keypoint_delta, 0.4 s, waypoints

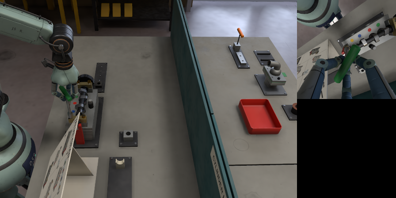R -281 730 789, -9 100 2, 85 7 52, 4, tips 0 -12 146, 9 6 146, -6 4 146. Base. Camera 977, 2 68 73, 100 -3 0

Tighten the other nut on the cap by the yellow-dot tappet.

R491500491516501535511500496t501515492i490488493m504496497 B500500500
